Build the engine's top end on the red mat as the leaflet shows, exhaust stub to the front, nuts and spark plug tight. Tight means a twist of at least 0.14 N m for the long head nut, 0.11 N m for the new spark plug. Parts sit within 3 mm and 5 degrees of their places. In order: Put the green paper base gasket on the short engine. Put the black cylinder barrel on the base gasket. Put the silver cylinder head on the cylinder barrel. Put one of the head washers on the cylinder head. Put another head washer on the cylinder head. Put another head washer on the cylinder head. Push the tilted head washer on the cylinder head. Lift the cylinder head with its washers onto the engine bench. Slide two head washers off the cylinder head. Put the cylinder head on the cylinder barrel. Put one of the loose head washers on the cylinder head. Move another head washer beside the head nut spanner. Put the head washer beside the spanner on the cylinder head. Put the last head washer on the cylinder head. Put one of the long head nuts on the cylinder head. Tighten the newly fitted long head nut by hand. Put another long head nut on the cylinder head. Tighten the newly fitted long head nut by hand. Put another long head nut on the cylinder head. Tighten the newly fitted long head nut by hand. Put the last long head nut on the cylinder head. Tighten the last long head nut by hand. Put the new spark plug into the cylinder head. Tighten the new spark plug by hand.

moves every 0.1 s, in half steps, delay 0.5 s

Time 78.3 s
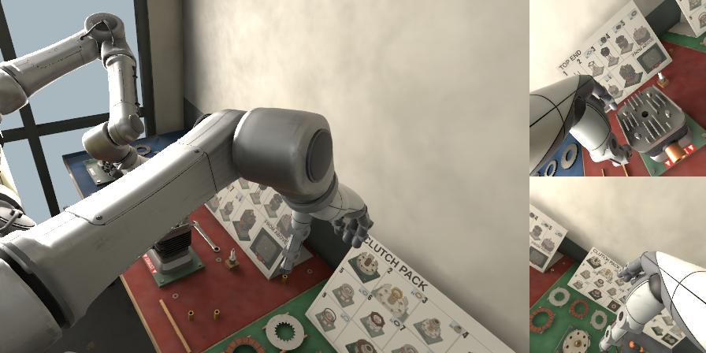C535 R532595345500600500581500559104t509490633i525612635m507613635r489613631e448559269 L441672456502600499418501443042t512489631i516408633m507453580r489457571e399580515

L433554546502426501500t501497500i501504500e504526502
L433554546502426501500t500496500e485544519
L433554546501426503500e467558533
L432554548501428503500i500503499e454562537
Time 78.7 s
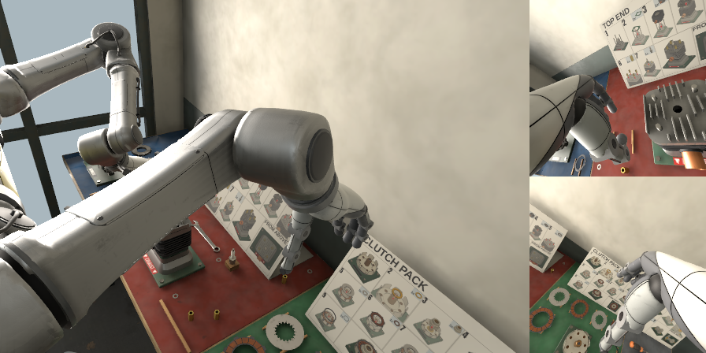C535 R532595345500600500581500559104t509490633i525612635m507613635r489613631e448560270 L429677465501600501463501407022t515476622i517423624m507453580r489457571e403588514

L434554549502428501500t500494499i500508498m500500498r500500498e443556540
L433554546502428501500t500499500i500501500m500500501r500500501e433554542
L434552545501428503500i500498501m500500501r500500501e425548540
L436554545499428502500e421540535
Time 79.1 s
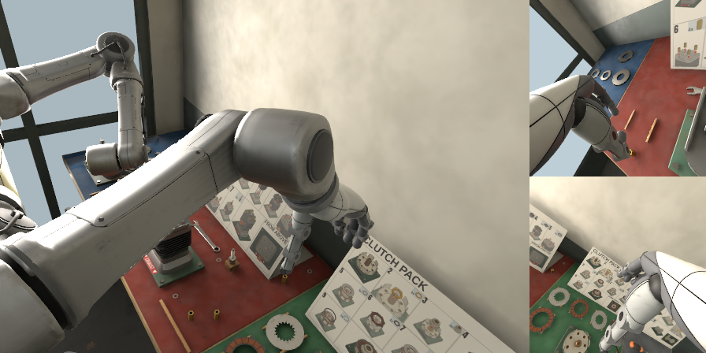C535 R532595345500600500581500559104t509490633i525612635m507613635r489613631e448560269 L416688475501600502514502401015t516472622i518428624m507453580r489457571e399597518

L442554542500436500500
L450552535500448500500
L466542523500466500500
L480532512500480500500
